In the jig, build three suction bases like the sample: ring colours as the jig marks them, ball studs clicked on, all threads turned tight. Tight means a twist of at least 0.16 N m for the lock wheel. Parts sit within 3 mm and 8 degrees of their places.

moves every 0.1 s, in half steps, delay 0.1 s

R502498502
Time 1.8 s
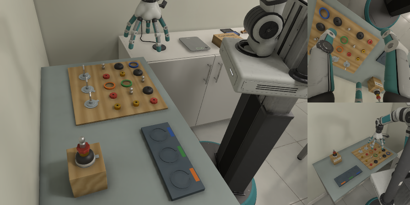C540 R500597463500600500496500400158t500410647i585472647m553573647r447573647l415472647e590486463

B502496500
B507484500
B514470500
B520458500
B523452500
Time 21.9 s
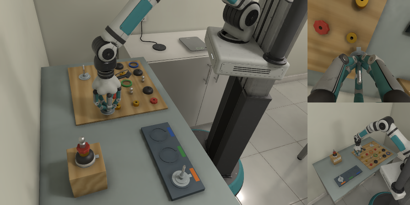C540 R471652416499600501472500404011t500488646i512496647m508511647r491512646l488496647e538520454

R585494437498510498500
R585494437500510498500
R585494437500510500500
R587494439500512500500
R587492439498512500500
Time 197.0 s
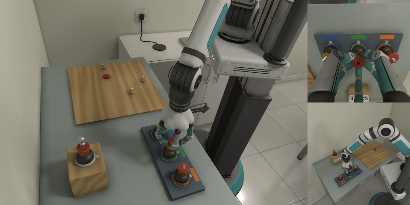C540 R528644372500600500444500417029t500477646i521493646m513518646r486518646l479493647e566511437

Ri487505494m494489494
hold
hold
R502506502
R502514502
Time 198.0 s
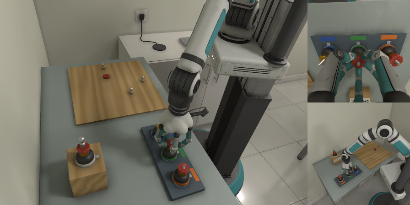C540 R528647372500600500438500422029t500477646i521492647m513517646r486519646l479493647e565513435

R502500502500592500500
R502500502500606500500
R502500502500608502500
R502500502500608502500
R502500502498608500500
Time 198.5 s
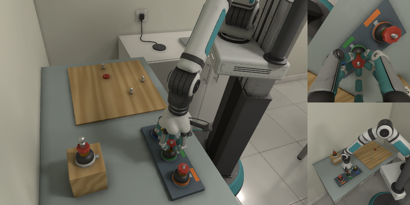C540 R528647372500600501400500497029t500477646i521492647m513517646r486519646l479493647e565513435

R500500502498608500500t500510495i487507493m492490494r507488493
R500500502500608500500
R502500502500608500500
R502500502500608500500
R500500502500606500500
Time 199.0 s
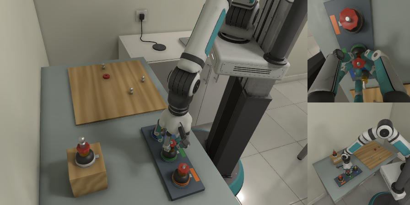C540 R528647372500600500444500583029t500477646i521493647m513518646r486519646l479493647e565513435

R500500502500606500500
R502500504500598502500
R502500504500582502500
R502500502500556500500
R500500502500526500500
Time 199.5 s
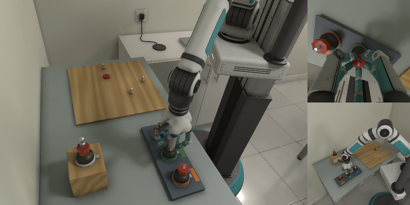C540 R528647373500600500526500597029t500477646i521493646m513518646r486519646l479493647e565513435

hold
hold
R502500502500496500500t500508496i490505495m494491495r506490495l512503494
R502500502500494500500t500503499i496502498m498497498r502496498l505501498
R500500502500494500500t500499500i500499500m500501500r500501500l499500500
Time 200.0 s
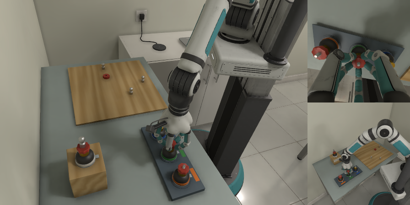C540 R528647373500600500531500595030t500477646i522493647m513518646r486519646l479493647e565513435

R500500504500494500500i501500500
R502500504500492500500t500499500m501500500r500501500l499500500
R502500502500488500500t500499500i501500500m501500500
R502500502500468500500t500497500i503499500m502502500r499502500l498499500
R502498502500442500500t500496500i505498500m503504500r498503500l496499500
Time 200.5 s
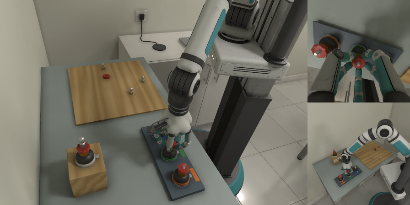C540 R528647373500600500523500597034t500475646i523493647m514520647r485521647l477492647e565513435

R502498502500418500500t500496500i504498500
R500498502498404500500t500498500i503499500m503503500l496499500
R500498502498398500500
R502498502500396500500
R502498502500396500500
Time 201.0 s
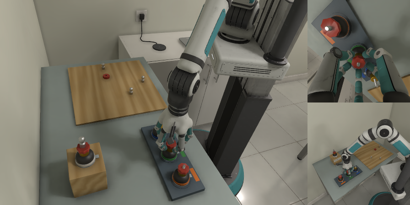C540 R528647373500600500445500583042t500471646i528491647m517524647r483523647l472491647e565513435

R502498502500396500500
R500498502500396500500
R502498502500396500500
R502498502500396500500
R502498502500396500500
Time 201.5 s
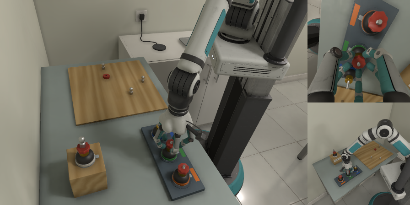C540 R528648373500600500400500502042t500471646i528491647m517524647r483523647l472491647e565513435

R500498502500396500500
R500498502500396500500
R502498502500396500500
R502498502500394500500
R502498502500394500500
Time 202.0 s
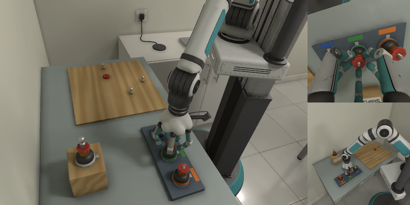C540 R528648373500600500442500419042t500471646i528491647m517524647r483523647l472491647e565513435

R502498502500396500500
R502498502500396500500
R502498502500396500500
R502498502500396500500
R502498502500396500500
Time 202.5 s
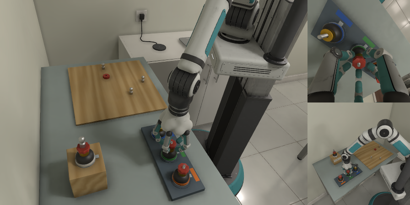C540 R528648373500600500535500406042t500471646i528491647m517524647r483523647l472491647e565513435

R502498502500396500500
R500498502500396500500
R500498502500396500500
R502498502500396500500
R502498502498396500500
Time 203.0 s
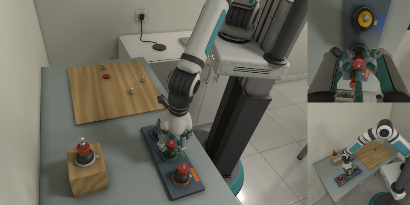C540 R528648373500600500597500475042t500471646i528491647m517524647r483523647l472491647e565513435

R502498502498396500500
R502498502500396500500
R502498502500410500500
R502498502500430500500
R500498502500454500500
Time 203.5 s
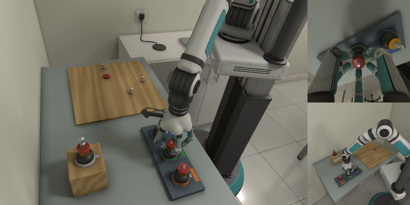C540 R528648373500600500580500560042t500471646i528491647m517524647r483523647l472491647e565513435

R502498502500474500500
R502498502500488500500
hold
hold
Ri499500500m499499500r501499500l502500500
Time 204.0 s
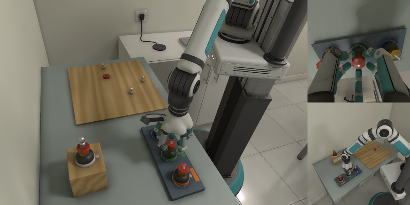C540 R528648373500600500568499574042t500471646i528491647m517524647r483523647l472491647e565513435

R500498502500504500500t500503501i496501500m497496500r503496500l505501500
R500498502500508500500t500504501i495502500l506502500
R502498502498510500500t500505500i495502500m497496500r503496500l506502499
R502498502498520500500t500506500i495502500m497495500r503496500l506502500
R502498502500536502500t500506500i495502500m496495500r503496500l506502500
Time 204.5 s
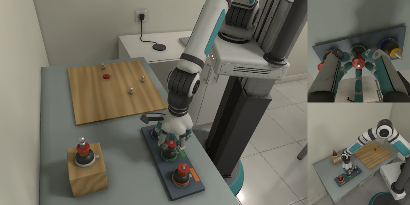C540 R528648373500600500574500567033t500475647i523493647m515520647r486519647l477493647e565513435

R502500502500566500500t500501499i499500499m498499499r501499499l502501499
R502502502500592500500t500504497i494502496m495494496r504494496l507502496
R502502504500604500500t500508495i488504494m492490493r506490494l511503493
R502502502500606500500t500511495i486505493m490488492r508487493l515504492
R502500502500608500500l514504493
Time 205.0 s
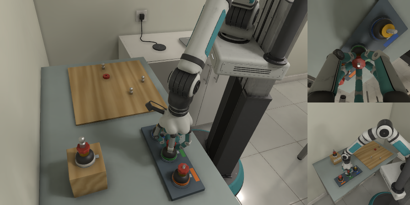C540 R528648373500600500600500493030t500477646i521493646m514519647r488518646l479493646e565513435

R502500502500608500500
R502500502500608500500
R502500502500608500500
R502500502500608500500
R502500502500608500500
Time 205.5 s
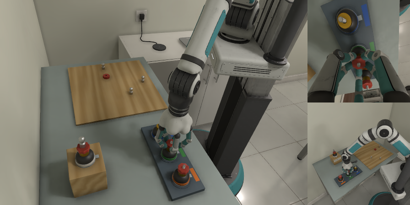C540 R528648373500600500548500412030t500477646i521493646m514519646r487518646l479493646e565513435

R502500502500608500500
R502500502500606500500
R502500502500606500500
R502500502498608500500
R502500502498608500500
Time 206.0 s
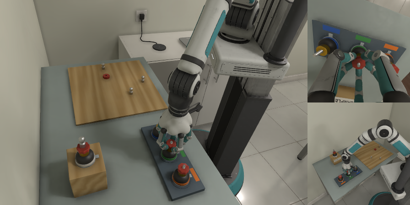C540 R528648373500600500453500412030t500477646i521493646m514519646r487518646l479493646e565513435

R502500502500608500500
R502500502500608500500
R502500502500608500500
R502500502500608500500
R502500502498606500500
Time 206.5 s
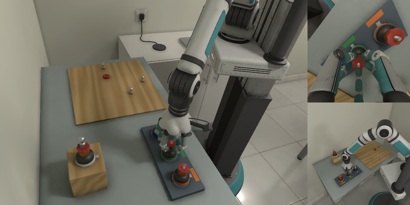C540 R528648373500600501400500492030t500477646i521493646m514519646r487518646l479493646e565513435

R502500502498606500500
R502500502500608500500
R502500500500608500500
R502500500500608500500
R502500502500608500500
